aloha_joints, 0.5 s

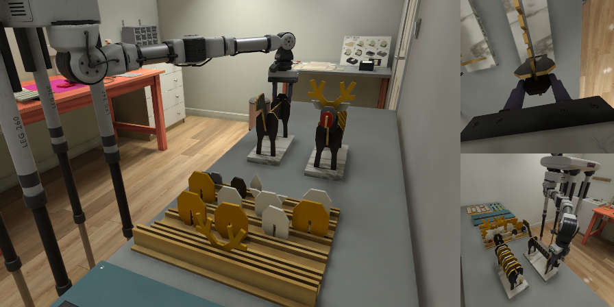R joints -69 91 89 29 87 93 128, 656 569 169, 2 -6 -100, -100 -3 -2, 48. Torso joints 677. Base. Camera 955 -640 493, -37 83 -41, 92 40 -2
[-1.210, 1.585, 1.552, 0.511, 1.524, 1.615, 2.238, 0.44, 0.677, 0.000, 0.000, 0.000]

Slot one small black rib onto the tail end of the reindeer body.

[-1.235, 1.561, 1.567, 0.573, 1.540, 1.578, 2.203, 0.35, 0.676, 0.000, 0.000, 0.000]
